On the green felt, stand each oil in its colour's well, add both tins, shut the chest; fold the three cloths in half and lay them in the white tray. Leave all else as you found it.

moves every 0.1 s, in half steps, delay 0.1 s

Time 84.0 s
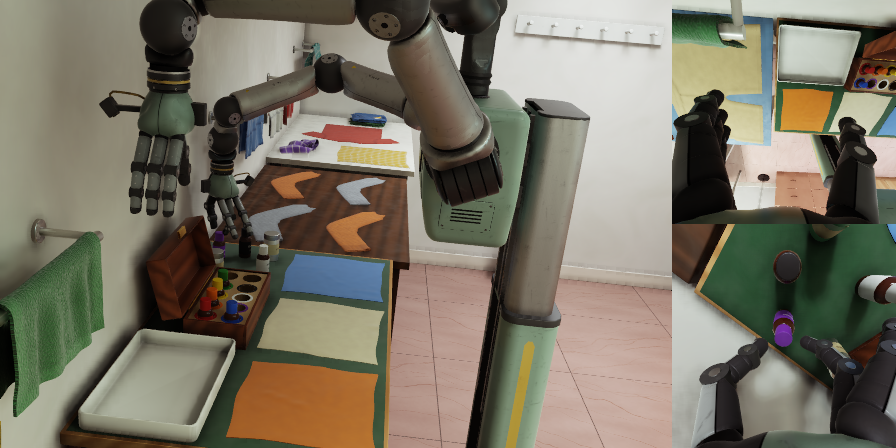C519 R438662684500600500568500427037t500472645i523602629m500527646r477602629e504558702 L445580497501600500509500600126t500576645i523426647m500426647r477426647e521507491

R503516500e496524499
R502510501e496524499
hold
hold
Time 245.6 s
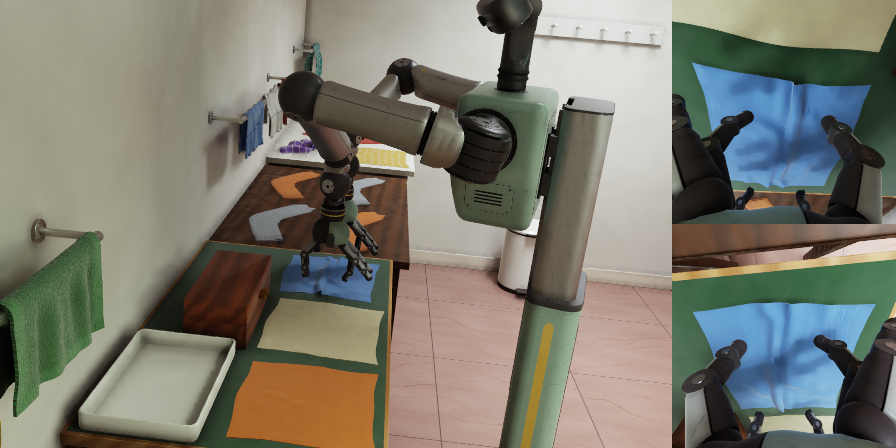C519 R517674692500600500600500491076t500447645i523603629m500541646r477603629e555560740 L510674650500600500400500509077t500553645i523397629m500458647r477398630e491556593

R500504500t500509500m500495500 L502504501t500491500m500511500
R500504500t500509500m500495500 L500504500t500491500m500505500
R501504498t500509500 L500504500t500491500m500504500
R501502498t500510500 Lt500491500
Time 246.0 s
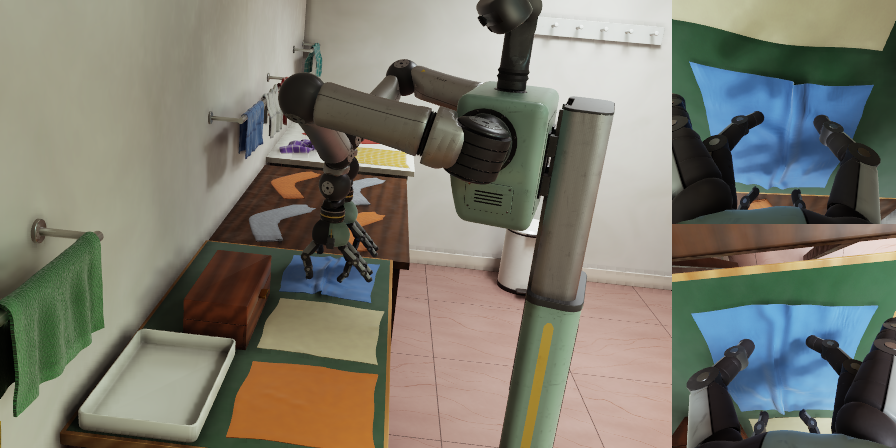C519 R517675692500600500600500491057t500458645i523603629m500532647r477603629e555561740 L510675650500600500400500509056t500543645i523397629m500469647r477398630e491557594

R501502498t500502500 L503502500t500490500
R501502498t500504500i500499501m500492499r500498501 L503502500t500499499m500502499
R501502498t500501500i500499500m500499500r500499500 L502502501t500496499i500502502m500509498r500502501
R501502498t500505500m500501500r500501500 L500502500i500500501m500501500r500500499
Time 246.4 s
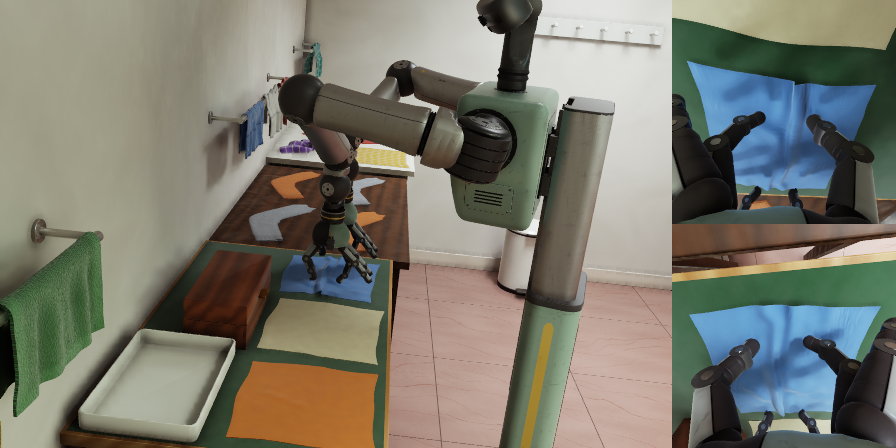C519 R517676692500600500600500491048t500462645i523603629m500528646r477601630e555562740 L511676650500600500400500509047t500536645i523397629m500471646r477398630e491558594

Rt500502500m500501500 L501502498t500495500r500499499
R501500498t500507499i500501499m500491498r500499501 L501502498t500499500m500498501
R501502498t500501500i500504496m500501500r500500501 L501502498t500495499i500502501m500507498r500501501
Rt500502500i500502498 L503502500t500497500i500499499m500498500r500500501
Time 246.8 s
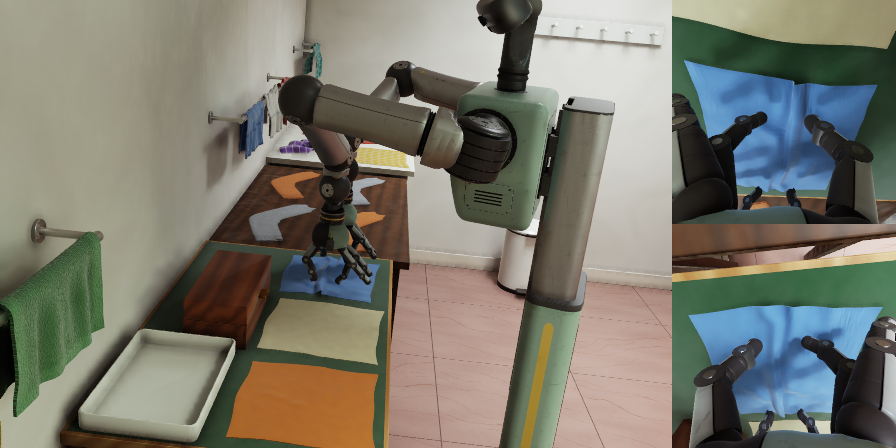C519 R517677693500600500600500491041t500466645i523598633m500526646r477602630e555562740 L510677650500600500400500509043t500533645i523399630m500473647r477397629e491558595

R503502500 Lt500498500i500497497m500497500
L501500498i500496496
Ri500502498 L501502498
R501502498 L501502498i500496497
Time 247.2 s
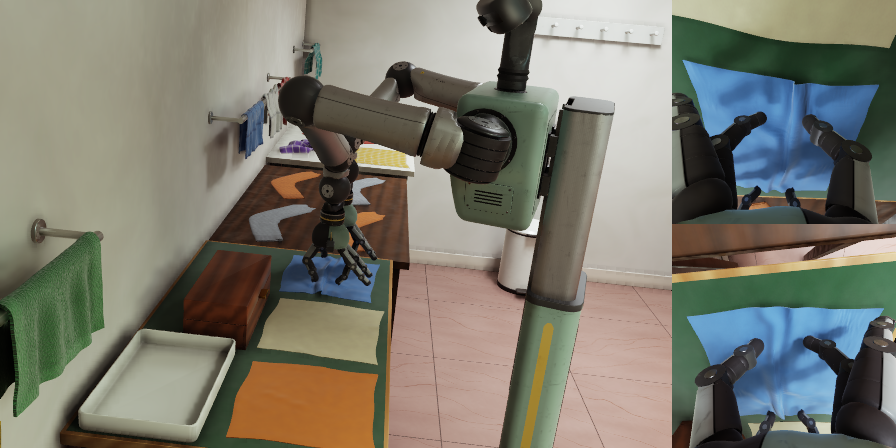C519 R517677693500600500600500491045t500467645i523596635m500530646r477602629e555563740 L510677651500600500400500509041t500531645i523400631m500472646r477398629e491559595

R501504498i500504497 L501504498i500498498
R501506498 L501506498i500497497
R501508498 L501506498i500499499
R501508498i500504497 L501508498
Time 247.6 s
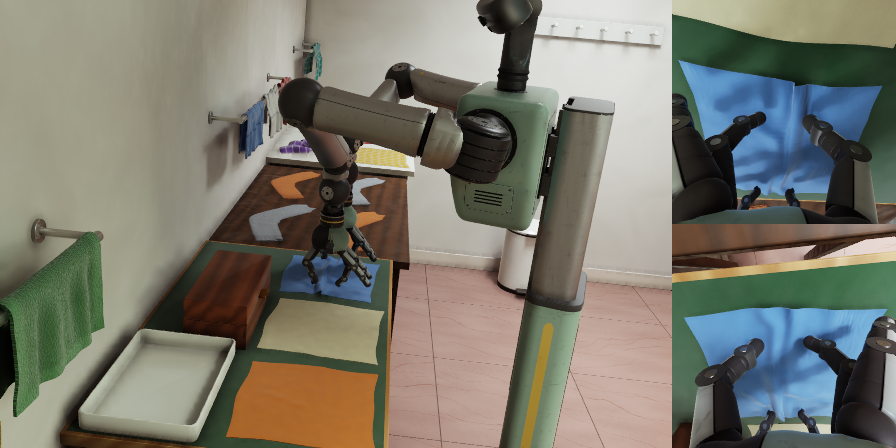C519 R517679693500600500600500491045t500467645i523598633m500530646r477602629e554563740 L510679651500600500400500509042t500531645i523398629m500471646r477398629e491560595

R501506498i500504496e495498496 L501508498
R501506498i500503497 L501508498
R501506498 L501506498
R503506500 L501504498
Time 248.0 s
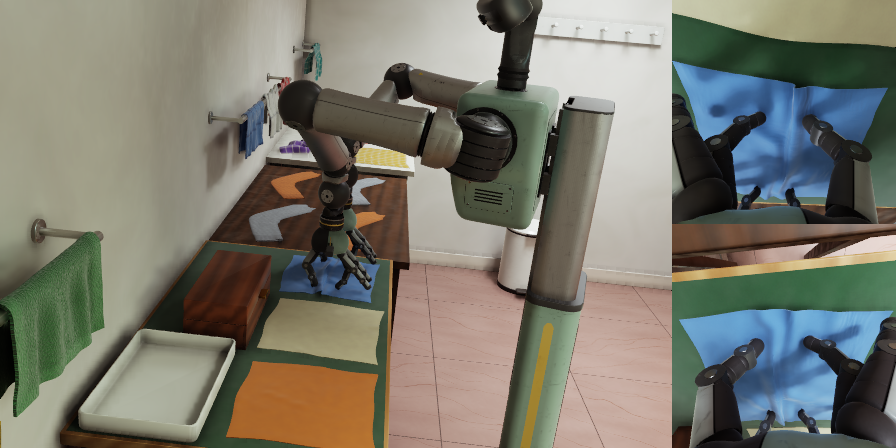C519 R517681693500600500600500491045t500467645i523602630m500530646r477602629e554564739 L510681650500600500400500509042t500531645i523397629m500471646r477398629e491561596

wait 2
Rt500502500m500499500 Lt500499500m500501500
Rt500505500m500496500 Lt500496500m500504500
Rt500508500m500492500 Lt500492500m500508500
Rt500511500m500489500 Lt500489500m500511500
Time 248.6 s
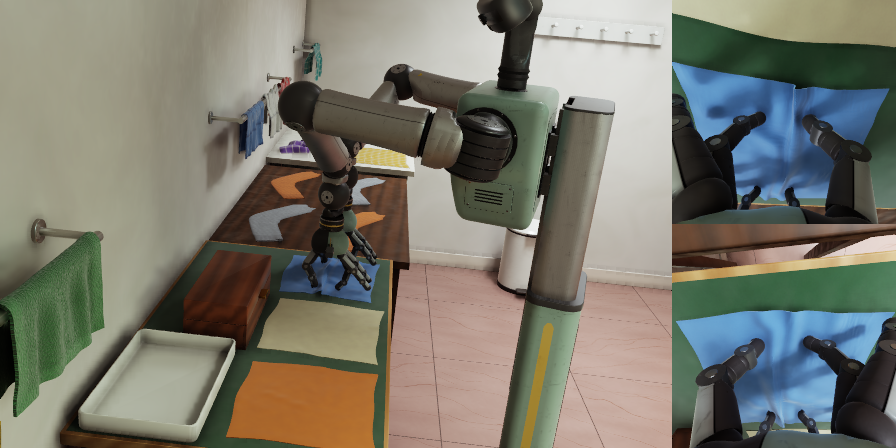C519 R517681693500600500600500491043t500469645i523602629m500530646r477602629e554564739 L510681651500600500400500509041t500530645i523397629m500472646r477398629e491561596

Rt500508500m500492500 Lt500497499m500505499
Rt500506499i500498502m500491498r500498501 Lt500491498i500505504m500514496r500505504
Rt500512496i500494505m500483494r500494505 Lt500485495i500506505m500522492r500506505
Rt500517494m500477491r500494505 L503500500t500484495i500506505m500521492r500506505
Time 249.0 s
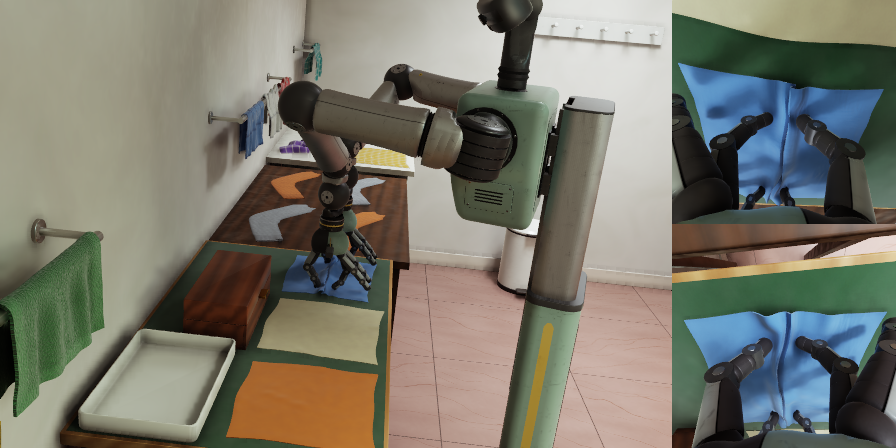C519 R517681693500600500600500491025t500477645i523602629m500520646r477602630e554564739 L510681651500600500400500509024t500523644i523398630m500481645r477398630e491562596

Ri500494505r500494505 Lt500487496i500506505m500515494r500506505
Rt500511497i500494505m500489496r500494505 Lt500492498i500506505m500507498r500506505
Rt500506499i500493505m500495499r500493505 Lt500495500i500507505m500503501r500507505
Rt500503500i500493505m500498501r500493504 Lt500498501i500507504m500499502r500507504
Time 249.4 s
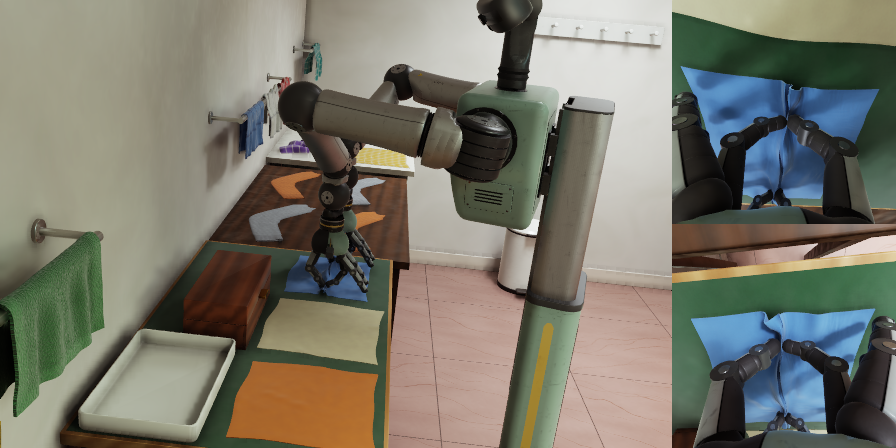C519 R517681693500600500600500491000t500487642i523596635m500506641r477595635e554564739 L511681651500600500400500509000t500512642i523405636m500496641r477406636e491562596

Rt500502500i500493504m500501502r500493504 Lt500499501i500505504m500498502
Rt500501500i500494504m500502502r500493504 Li500505503m500497502r500504502
Rt500501501i500497502r500494503 Lr500504502
Rt500499501m500503502r500499501 Lt500500501i500499499m500497502r500501500
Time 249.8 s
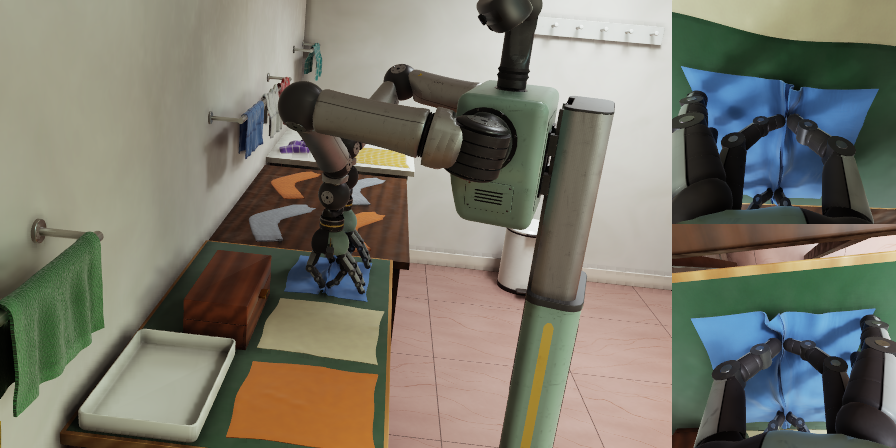C519 R517681693500600500600500491001t500488643i523587641m500507644r477585641e554564739 L511681651500600500400500509001t500512643i523413641m500493644r477413641e491562596

Ri500503498r500504498 Lt500501501r500497498
Rt500499501i500505496r500508496 Li500494496m500497501r500493496
Ri500507495m500502501r500508495 Li500493495m500498501r500492495
Ri500507495r500507495 Li500493495r500493495
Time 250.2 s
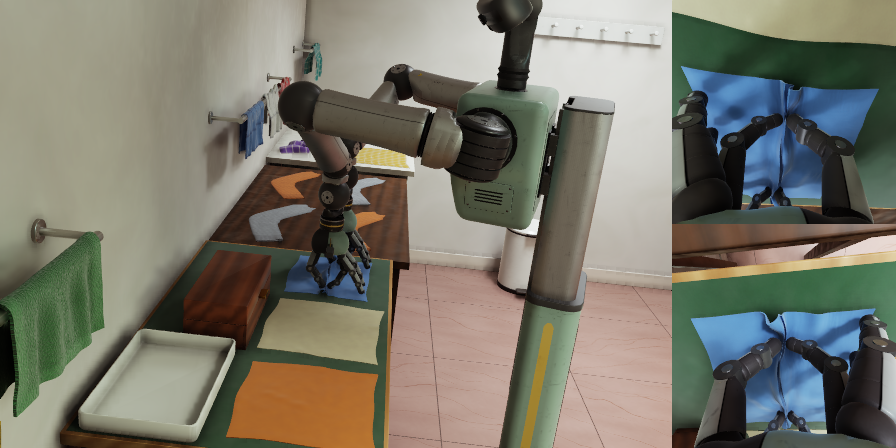C519 R517681693500600500600500491004t500487644i523589639m500510645r477590639e554564739 L511681651500600500400500509004t500512644i523410639m500490645r477410639e491562596

R501500498t500495501i500512491m500506501r500512490 L501502498i500494495r500494496
R501502498t500493501i500510492m500506501r500510492 Lt500501501i500495496r500495496
R501504498t500492501 L501504498i500496497m500499501r500496497
Rt500492501m500505501 L501506498i500497498r500497498
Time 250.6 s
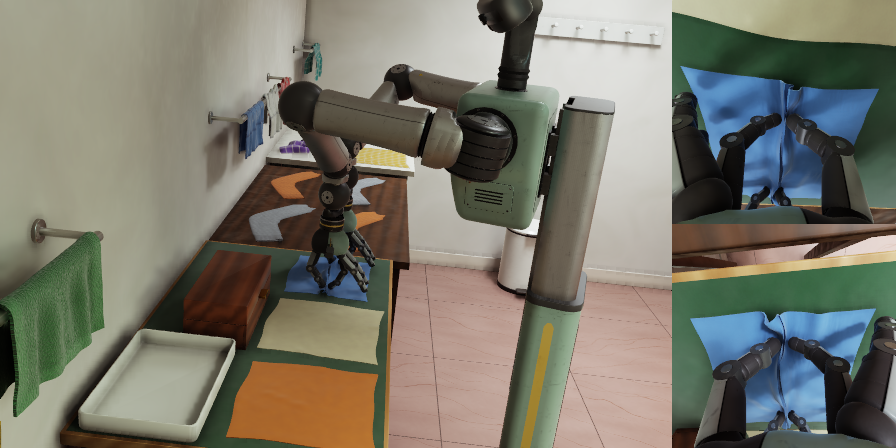C519 R517681693500600500600500491009t500486644i523599632m500513646r477600632e554564739 L511681651500600500400500509004t500512644i523404634m500490646r477404634e491562596

R501506498t500492501m500505501 L501508498
Rt500493502 Li500499499r500498499
Rt500493502m500506502 Li500499499
Rt500493502m500506502
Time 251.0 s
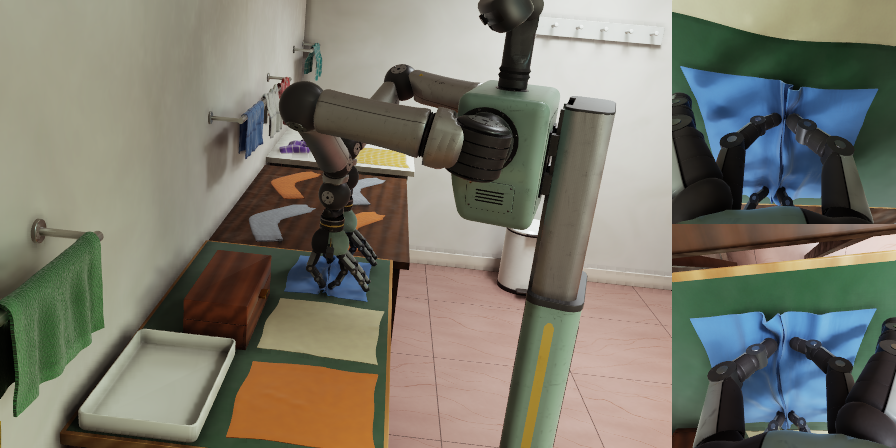C519 R517682693500600500600500491014t500483644i523602629m500514645r477603629e553565739 L510681651500600500400500509004t500512644i523401632m500490646r477400631e491562596

Rt500493503m500507503 Li500499499r500499499
Rt500493503
Rt500493503m500507503 Lt500500501m500502499
Rm500507503 Lt500497499i500502502m500507497r500501500
Rm500508502 Lt500493498i500504504m500513495r500503503
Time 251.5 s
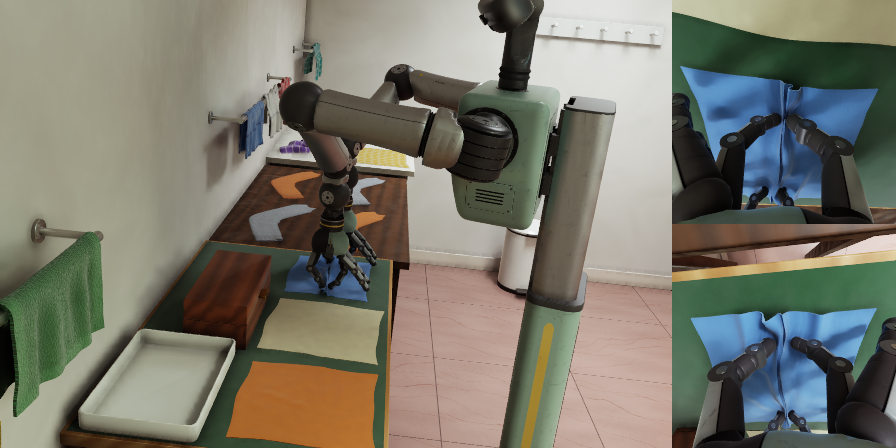C519 R517681693500600500600500491016t500481644i523602629m500515646r477603629e553564739 L510681651500600500400500509003t500511644i523400631m500490645r477400632e491562596

Lt500492497i500506505m500513495r500506504
Li500506505r500505504
Li500506505m500512495r500506504
Rm500507503 Li500507505r500507504
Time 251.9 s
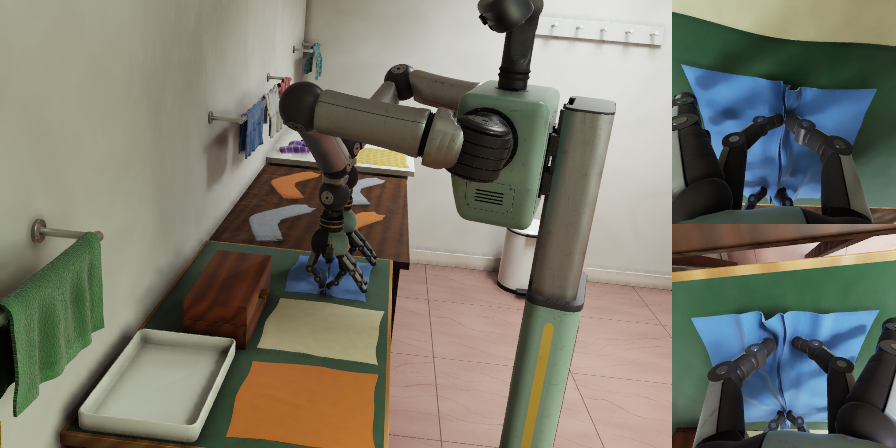C519 R517681693500600500600500491018t500481645i523602629m500517646r477603629e553564739 L510681651499600500400499509000t500510643i523406636m500493645r477407637e491562596

Lr500505503
Li500503502r500506503
Lr500507504
Rt500495502
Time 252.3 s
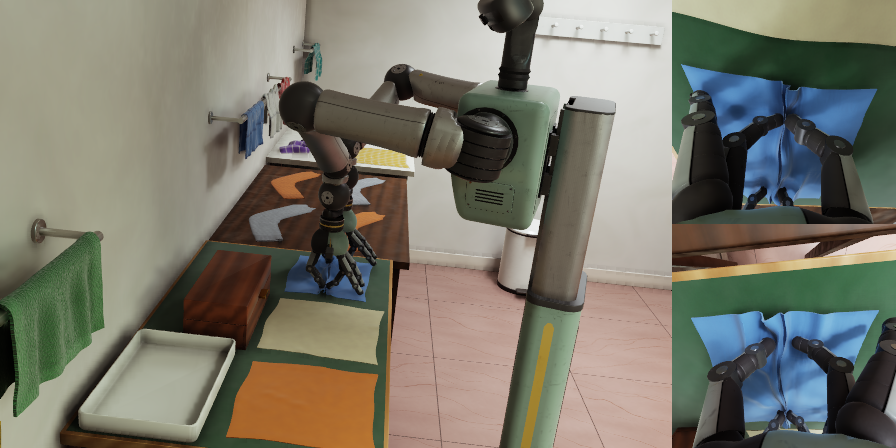C519 R517681693500600500600500491019t500480645i523602629m500517647r477603629e553564739 L510681651499600500400499509000t500510643i523414642m500493645r477414641e491562596

Lr500506503
hold
hold
Lr500502501
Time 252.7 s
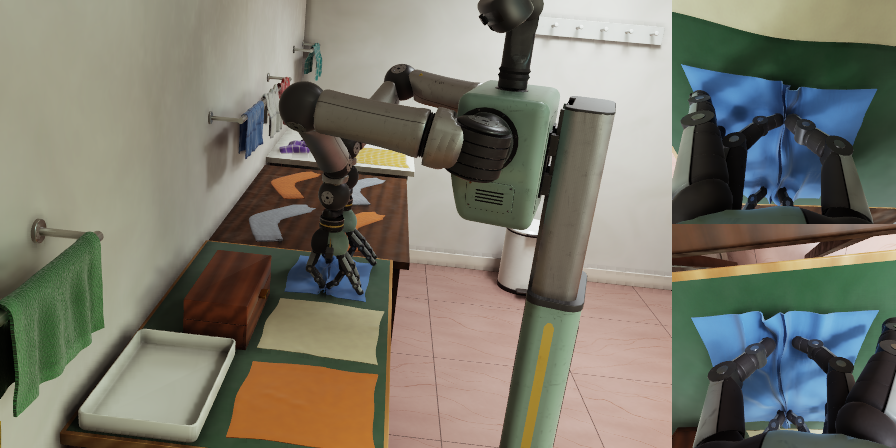C519 R517681693500600500600500491018t500481645i523602629m500517647r477603629e553564739 L510681651499600500400499509000t500510643i523413642m500493645r477421645e491562596

hold
Rt500496502
hold
Rm500507502
hold
Rm500507502
hold
hold
Rt500496501
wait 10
Rt500496500
hold
hold
Rm500506502
hold
Rt500498501
Rt500499501
hold
hold
Rt500500501
hold
hold
hold
hold
hold
hold
Rt500500501
Rm500505502
hold
Rt500500499
Rm500504502
hold
hold
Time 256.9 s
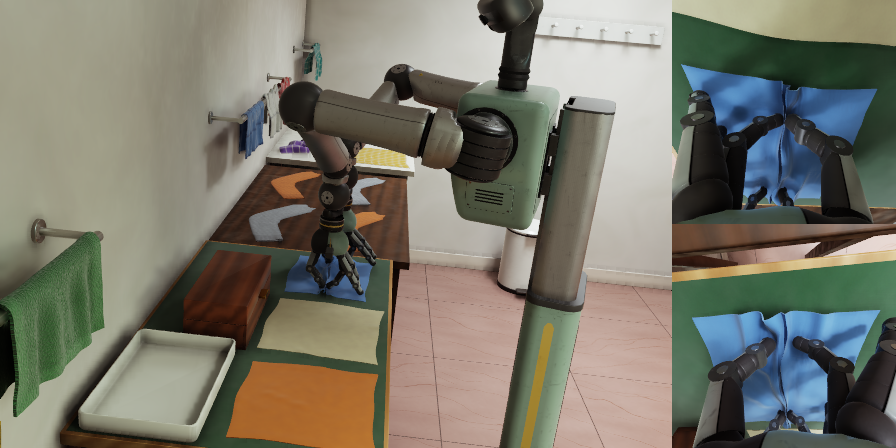C519 R517681693500600500600500491018t500481645i523602629m500517647r477603629e553564739 L510681651499600500400499509000t500510643i523413641m500493645r477422645e491562596

hold
R503506500 L504506498
R503504500 L504504498
R503500500t500501501 L504498498
R504494498 L504494498
R504488498 L503488500t500492497
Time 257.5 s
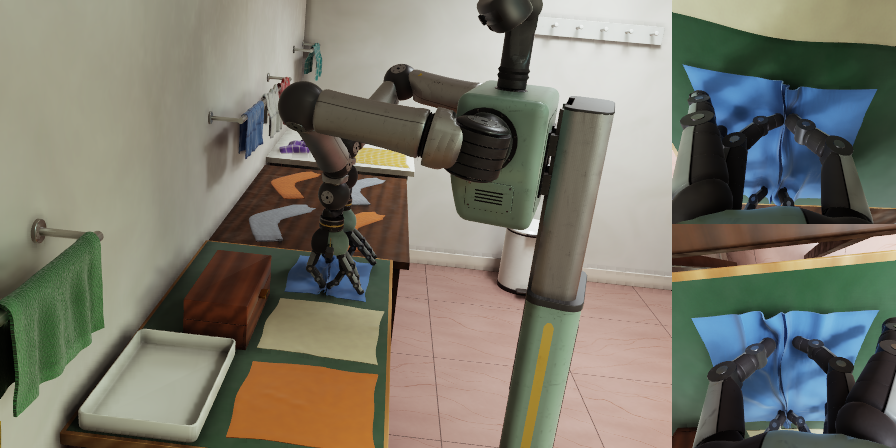C519 R517681693500600500600500491020t500481645i523602629m500519648r477603629e554564739 L510681651500600500400500509000t500510644i523413641m500493645r477422645e491562596

R502482497m500502500 L503482500
R501480498m500497499 L501480498
R501482498m500496498 L501482498
R502482497 L501482498t500492497m500513494
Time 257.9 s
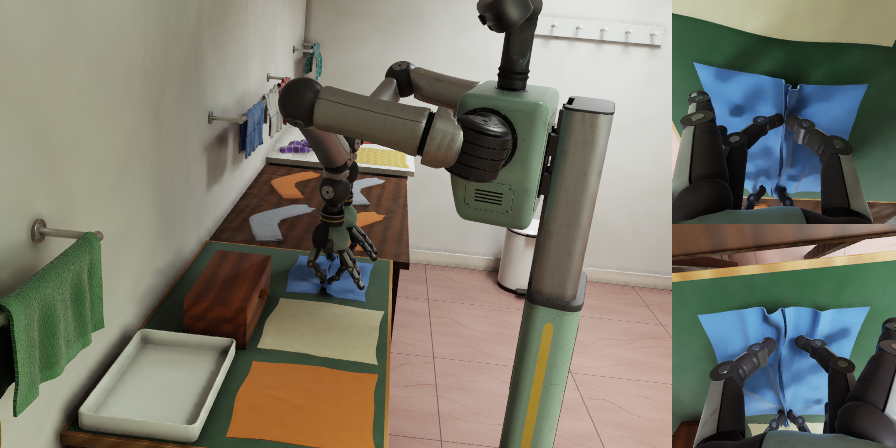C519 R517677692500600500600500491019t500482645i523602629m500519648r477603629e554562740 L510677651500600500400500509000t500510644i523413641m500493645r477422645e491559595

R502482497t500500499m500498499 L503482500
R501482498 L503482500
R500482497 L503484500
R500484497 L500484500
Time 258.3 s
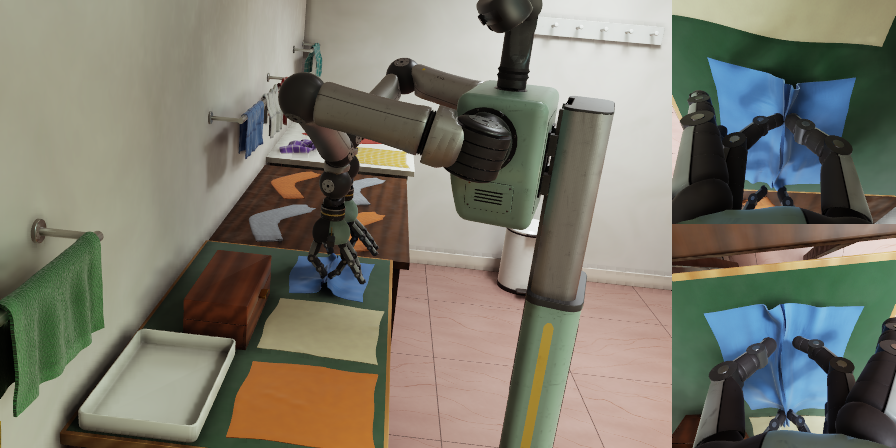C519 R517673692500600500600500491018t500482645i523602629m500517647r477603629e555559740 L511673651500600500400500509000t500510644i523413641m500493645r477422645e491557594

R501488498 L500486500
R503490500 L501492498
L502496497
R501496498
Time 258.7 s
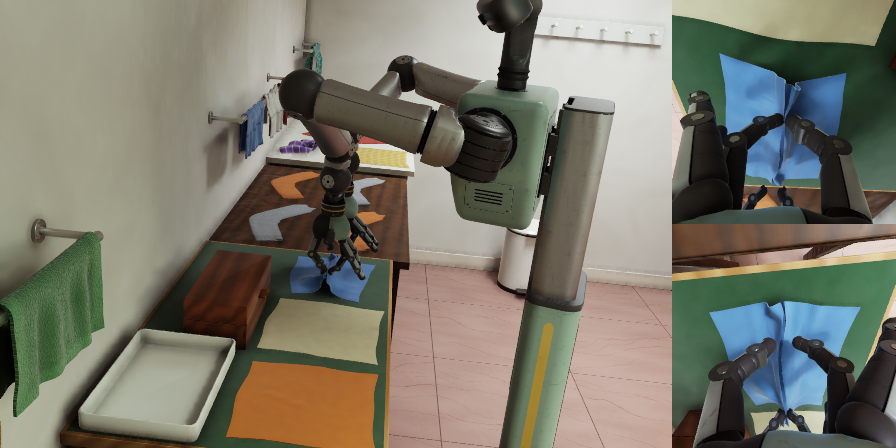C519 R517671692500600500600500491018t500482645i523602629m500517647r477603629e556558740 L510672651500600500400500509000t500510644i523413641m500493645r477422645e491555594

hold
hold
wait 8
R501500498t500497500m500502500
R501504498t500496500m500503500
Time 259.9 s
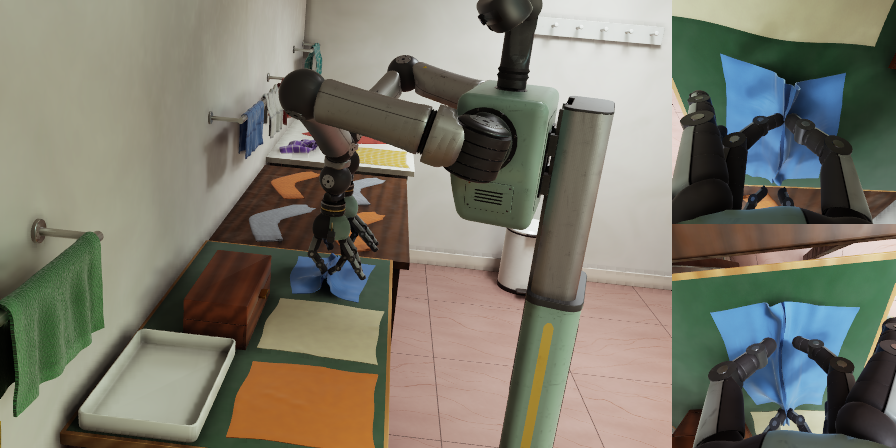C519 R517671692500600500600500491018t500482645i523602629m500517647r477603629e556558740 L510671651500600500400500509000t500510644i523413641m500493645r477422645e491555594

R501508498
R501510498
R501512498
R501516498
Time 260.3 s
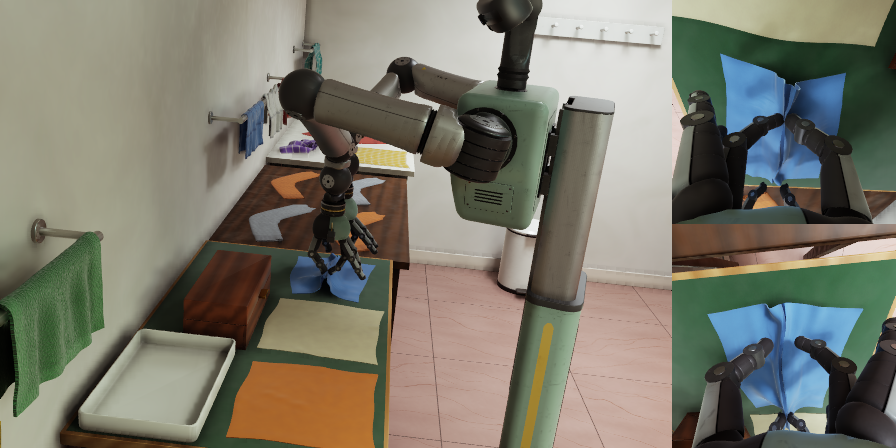C519 R517674692500600500600500491024t500478645i523602629m500520647r477603629e555560740 L510671651500600500400500509000t500510644i523413641m500493645r477422645e491555594

R501518498
R500518497
R500518497
R501516498
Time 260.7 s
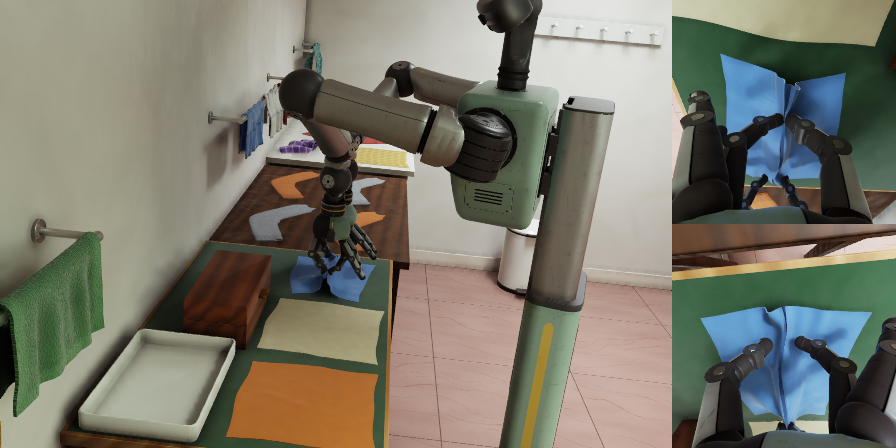C519 R516678692500600500600500491024t500478645i523602629m500520647r477603629e554562740 L510671651500600500400500509000t500510644i523413641m500493645r477422645e491555594

R501514498
R500512500
R501508498
R501504498
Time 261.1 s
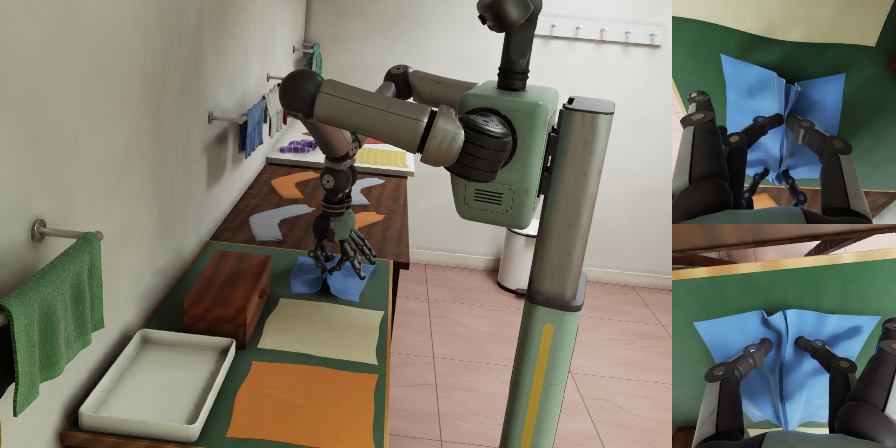C519 R516681692500600500600500491024t500478645i523602629m500520647r477603629e553565739 L510671651500600500400500509000t500510644i523413641m500493645r477422645e491555594

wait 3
Rt500503500m500496500
Rt500504500m500495500
Rt500504500
Rt500504500m500495500
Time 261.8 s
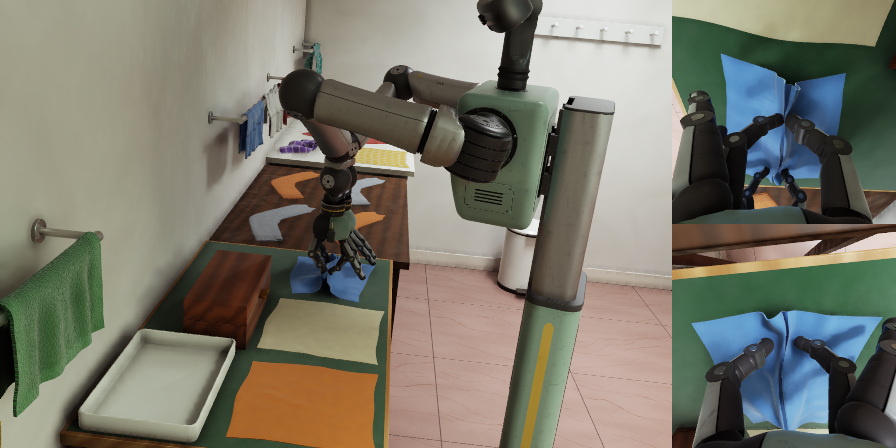C519 R516681692500600500600500491021t500480645i523602629m500519647r477603629e553565739 L510671651500600500400500509000t500510644i523413641m500493645r477422645e491555594

Rt500504500m500495500
Rt500504500m500495500
Rt500504500m500495500
Rt500504500m500495500
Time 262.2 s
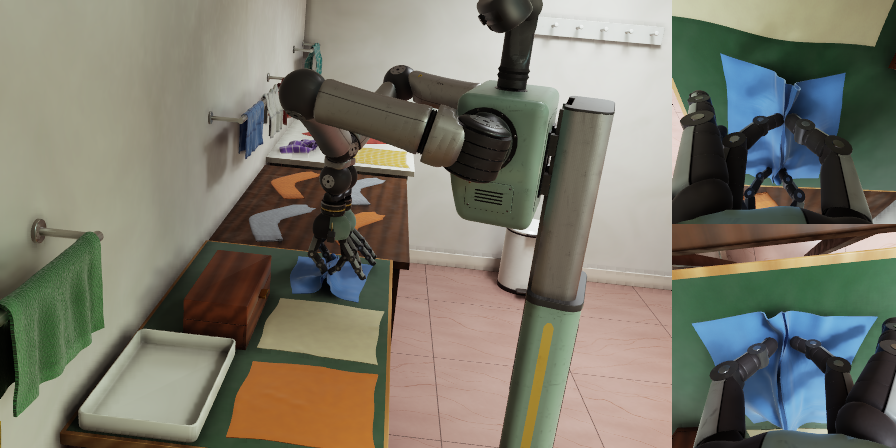C519 R516681692500600500600500491012t500484645i523602629m500514647r477603629e553565739 L510671651500600500400500509000t500510644i523413641m500493645r477422645e491555594

Rt500504500m500495500
Rt500504501m500494500
Rt500504501m500494500
Rt500505500m500494500
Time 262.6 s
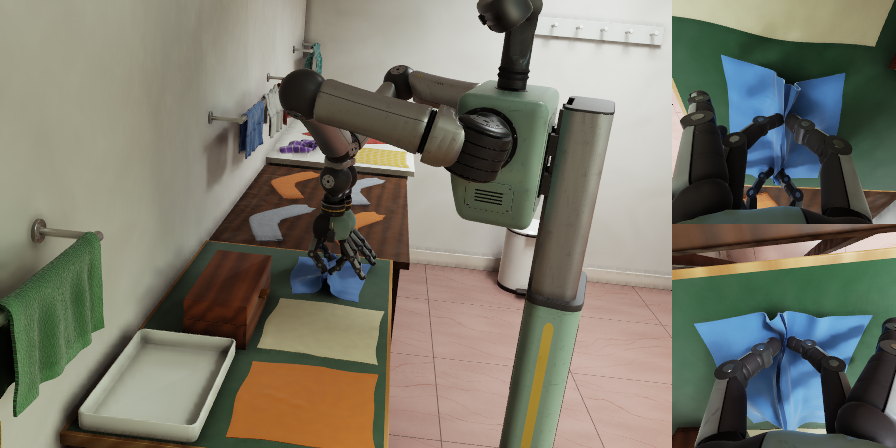C519 R516681692500600500600500491003t500488645i523602629m500509647r477603629e553565739 L510671651500600500400500509000t500510644i523413641m500493645r477422645e491555594

Rt500506499m500493499
Rt500507499m500498499
Rt500505498m500492497
Rt500511495i500496504m500483492r500497503
Rt500516492i500494505m500474487r500494505
Rt500517491i500494505m500473485r500494505 Lt500491496
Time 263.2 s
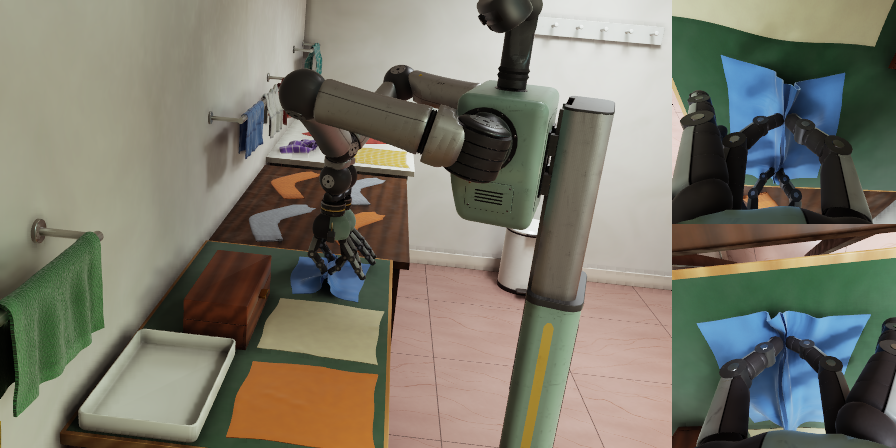C519 R516681692500600500600500491000t500490646i523601630m500508648r477601630e553565739 L510672651500600500400500509000t500510644i523413641m500493645r477422645e491555594

Ri500494505r500494505
Ri500494505m500474486r500494505
Ri500493505r500494505
Rr500494504
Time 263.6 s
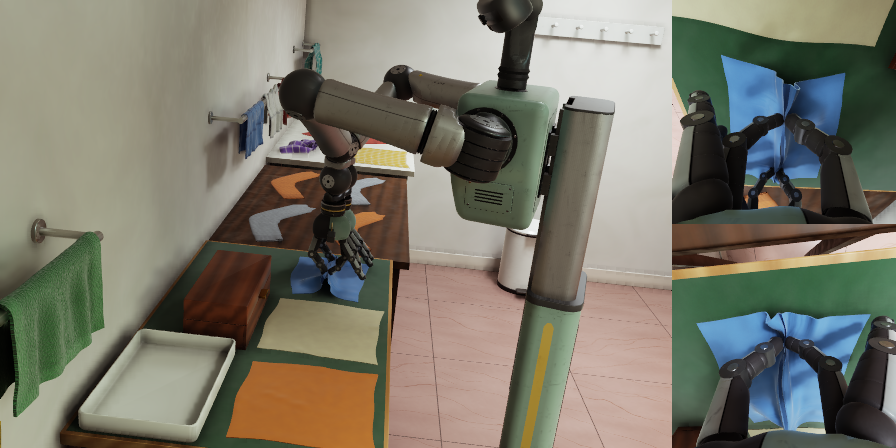C519 R516681692500600500600500491000t500491646i523595636m500508648r477595635e553565739 L510672651500600500400500509000t500510644i523413641m500493645r477422645e491555594

hold
Ri500495503r500497502
Ri500494503r500496503
Rr500496503
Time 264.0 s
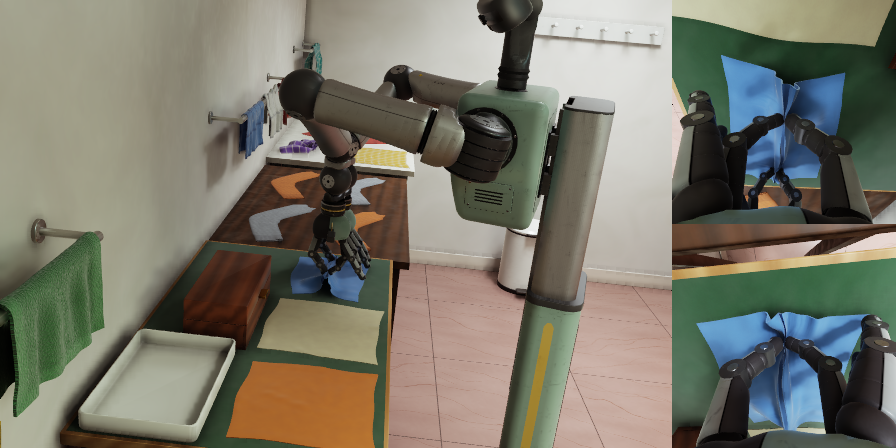C519 R516681692500600500600500491000t500491646i523588640m500508648r477589640e553565739 L510671651500600500400500509000t500510644i523413641m500493645r477422645e491555594

Ri500496502r500498501
Ri500495502r500502499
Ri500495502
hold
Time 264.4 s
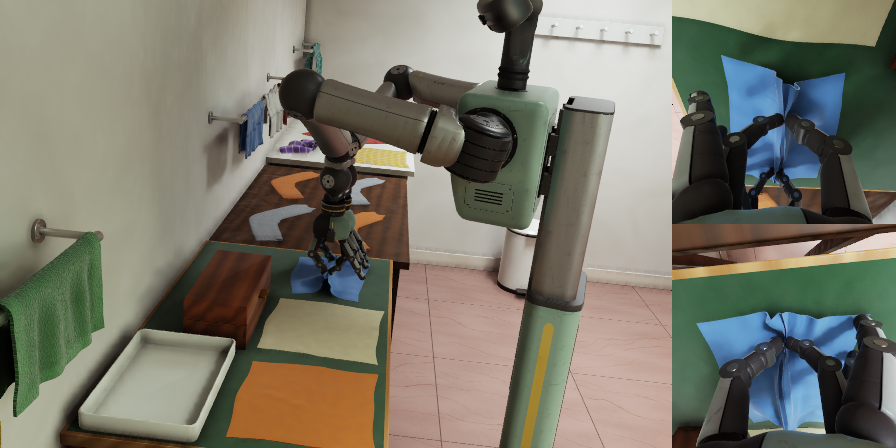C519 R516681692500600500600500491000t500491646i523580644m500508648r477586642e553565739 L510671651500600500400500509000t500510644i523413641m500493645r477422645e491555594

R501498498i500497501
R503494500
R503486500
R502478497e500484497
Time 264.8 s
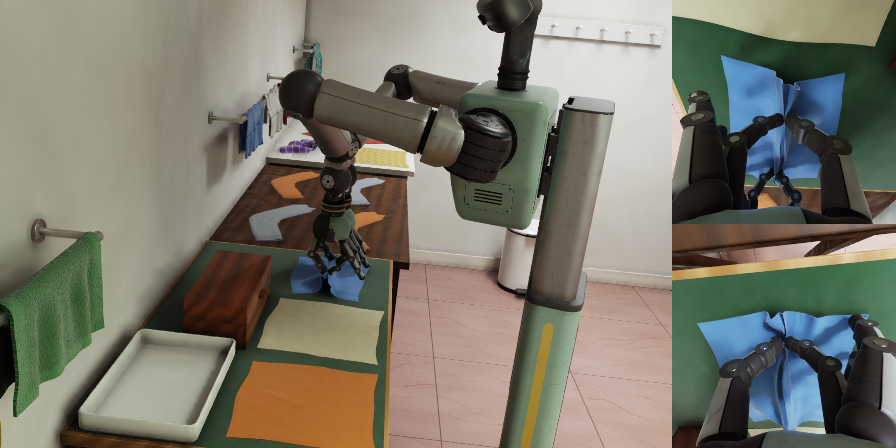C519 R516680692500600500600500491000t500491646i523578645m500508648r477587641e554564739 L510672651500600500400500509000t500510644i523413641m500493645r477422645e491555594

R502476497e501484498
R501476498e501486498
R501476498
R501476498
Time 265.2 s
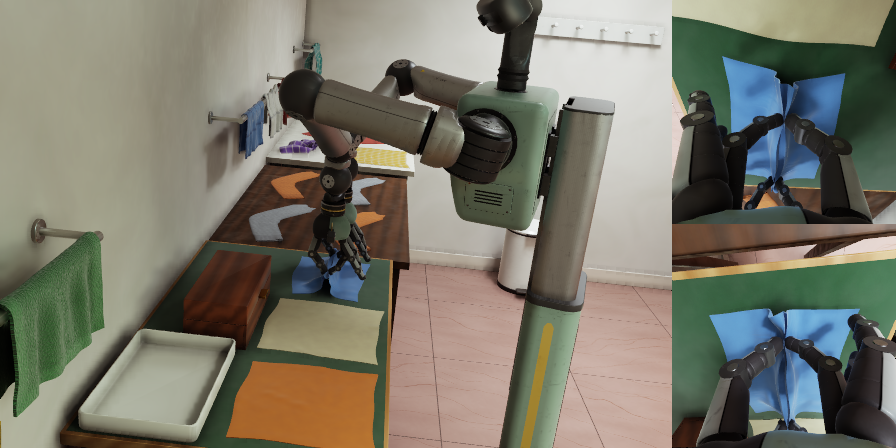C519 R516675692500600500600500491000t500491646i523577645m500508648r477588641e554561739 L510671651500600500400500509000t500510644i523413641m500493645r477422645e491555594

R501480498
R501484498
R501488498
hold
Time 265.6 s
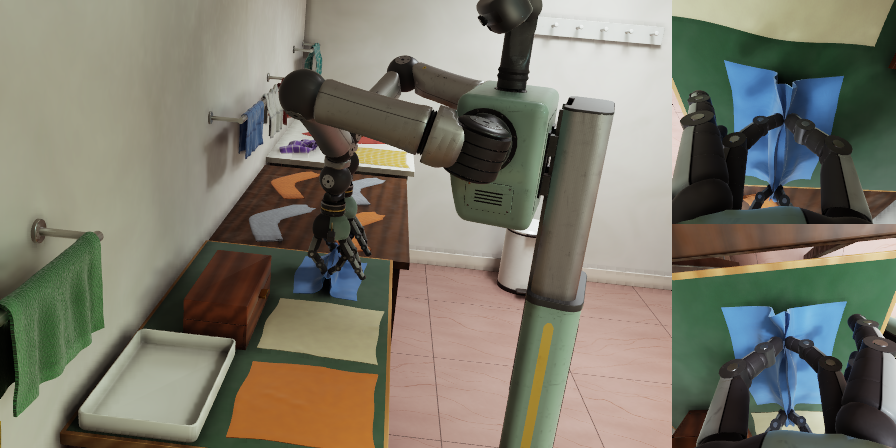C519 R516672692500600500600500491000t500491646i523577645m500508648r477588641e555558740 L510671651500600500400500509000t500510644i523413641m500493645r477422645e491555594

hold
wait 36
L501496498
R503492500 L501492498
R503486500 L503486500
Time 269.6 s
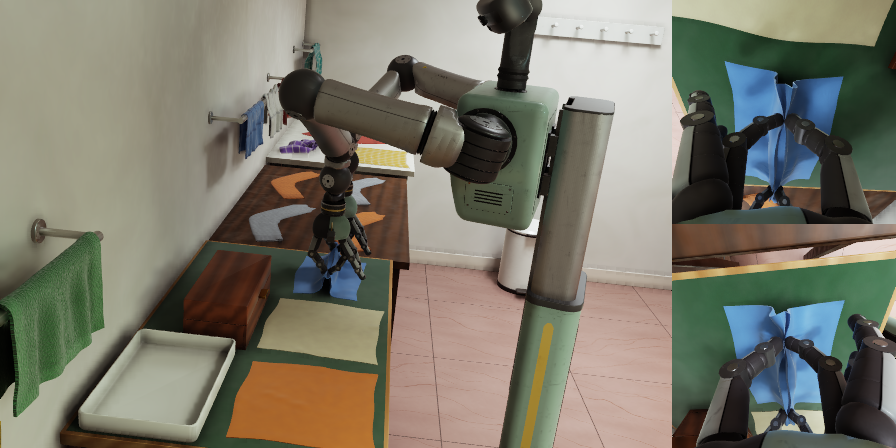C519 R516671692500600500600500491000t500491646i523577645m500508648r477588641e555558740 L510671651500600500400500509000t500510644i523413641m500493645r477422645e491555594

R501480498 L503480500e504482501
R502478497 L501476498
R502476497 L501474498
R501474498 L501474498
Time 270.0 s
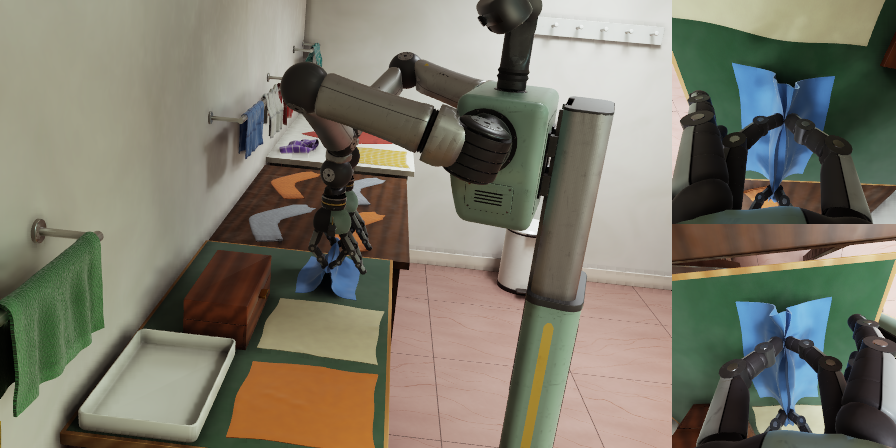C519 R517667692500600500600500491000t500491646i523577645m500508648r477588641e556556740 L511667651500600500400500509000t500510644i523413641m500493645r477422645e492552593

R501474498 L501474498
R501476498 L501476498
R501480498 L501478498
R501484498 L501482498
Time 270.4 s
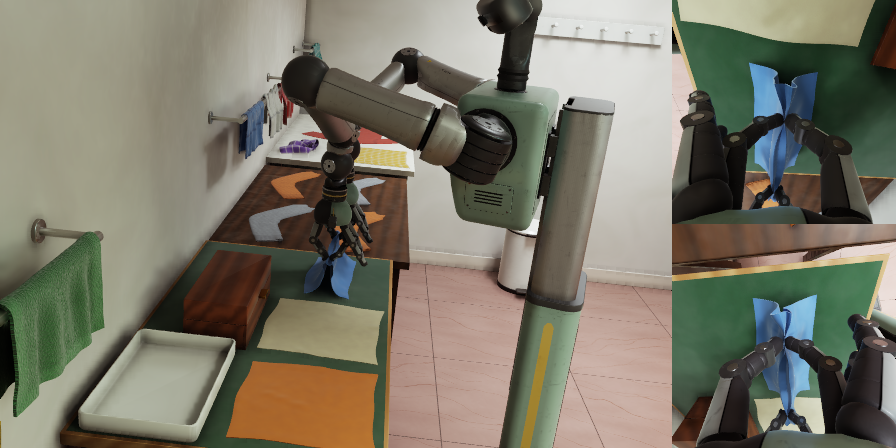C519 R516661692500600500600500491000t500491646i523577645m500508648r477588641e558552741 L510661651500600500400500509000t500510644i523413641m500493645r477422645e492548591

hold
R501496498
hold
hold
hold
hold
hold
L501498498
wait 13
R501490498 L501492498
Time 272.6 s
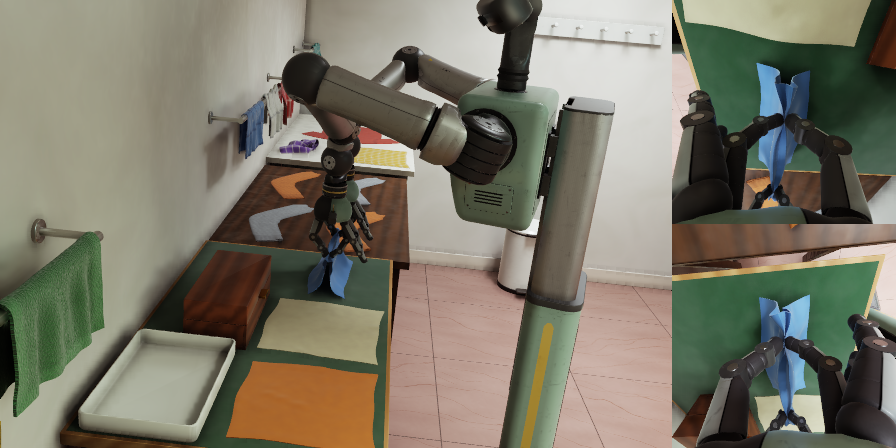C519 R516661692500600500600500491000t500491646i523577645m500508648r477588641e558552741 L510660651500600500400500509000t500510644i523413641m500493645r477422645e492547591

R501482498 L501482498
R501474498 L502474497
R504470498e504478495 L502470497
R504468498 L501468498
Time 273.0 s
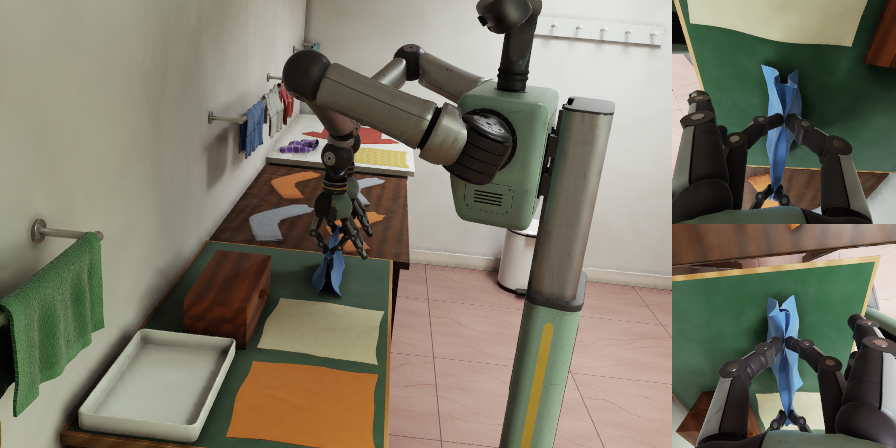C519 R516656692500600500600500491000t500491646i523577645m500508648r477588641e559548741 L510656651500600500400500509000t500510644i523413641m500493645r477422645e493544590

R501466498 L501468498
R501468498 L501468498
R501468498 L503468500
R501468498 L503468500
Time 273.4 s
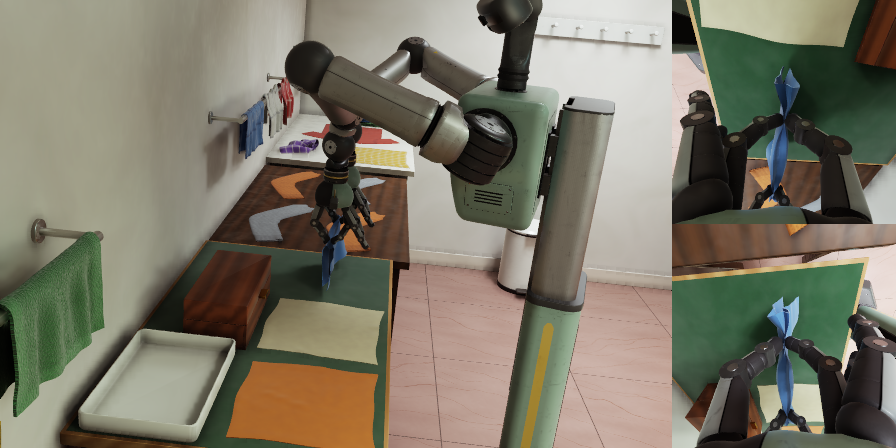C519 R516650692500600500600500491000t500491646i523577645m500508648r477588641e561545741 L510650651500600500400500509000t500510644i523413641m500493645r477422645e494541588

R501468498 L501468498
R504474498 L502474497
R503480500 L501480498
R501488498
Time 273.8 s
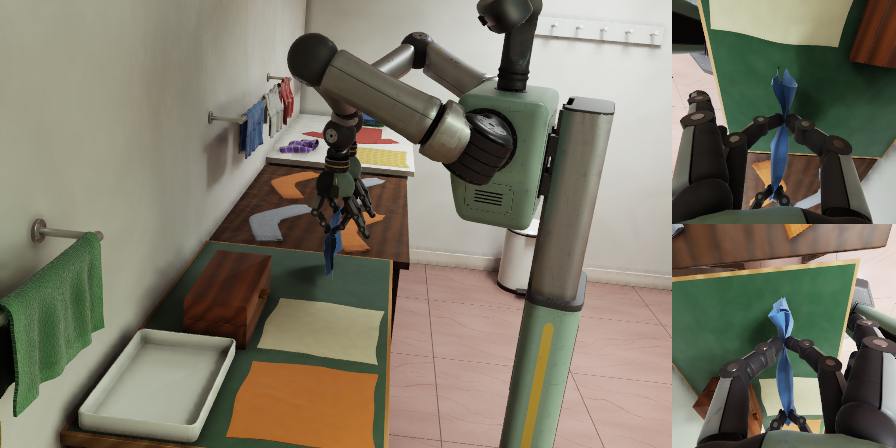C519 R516644692500600500600500491000t500491646i523577645m500508648r477588641e563542741 L511644651500600500400500509000t500510644i523413641m500493645r477422645e495537586

hold
hold
L501498498
hold
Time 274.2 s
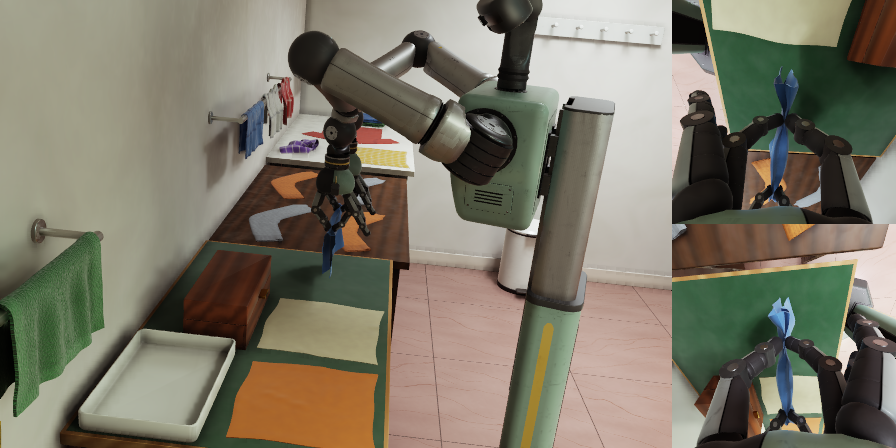C519 R516643692500600500600500491000t500491646i523577645m500508648r477588641e563541741 L510643651500600500400500509000t500510644i523413641m500493645r477422645e495537586

hold
hold
hold
hold
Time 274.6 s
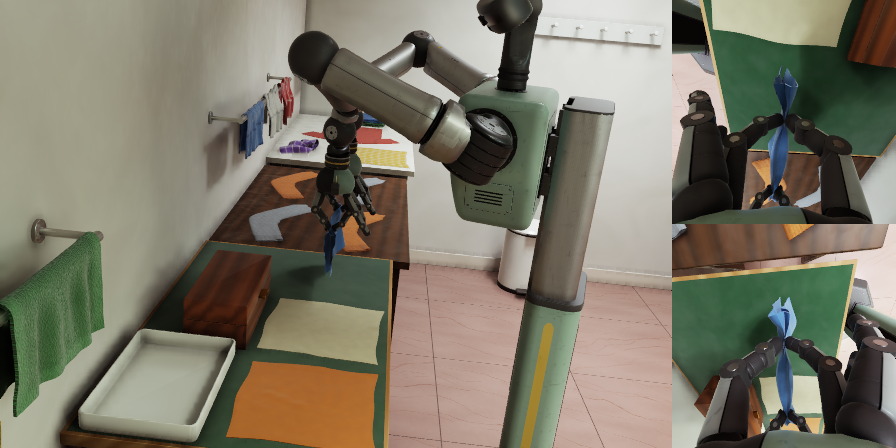C519 R516643692500600500600500491000t500491646i523577645m500508648r477588641e563541741 L510643651500600500400500509000t500510644i523413641m500493645r477422645e495537586

hold
hold
hold
hold
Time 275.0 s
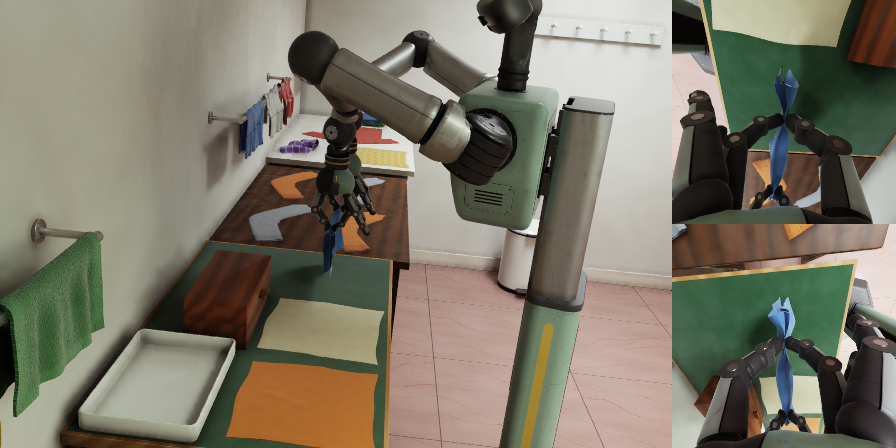C519 R516643692500600500600500491000t500491646i523577645m500508648r477588641e563541741 L510643651500600500400500509000t500510644i523413641m500493645r477422645e495537586

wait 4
B499504503
B498514510
B496526519
B494538528
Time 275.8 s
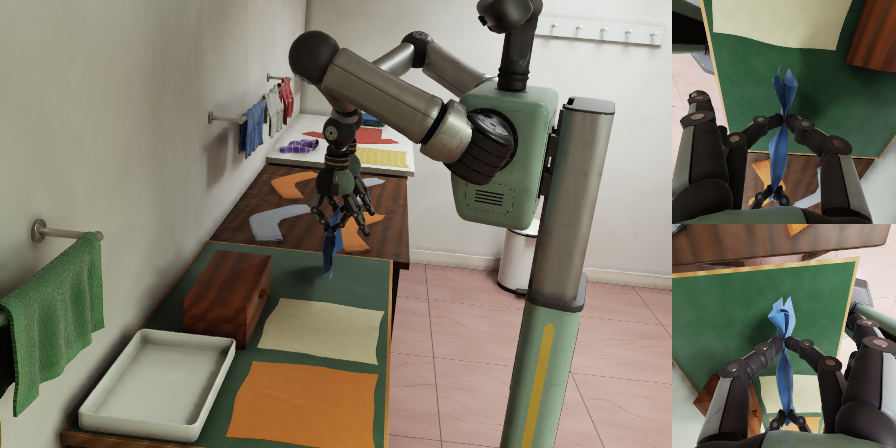C519 R514643688500600499600500493000t500491646i523577645m500508648r477588641e558541734 L509643647500600499400500507000t500510644i523413641m500493645r477422645e495537576

B492547535
B491555542
B490559545
B489562547
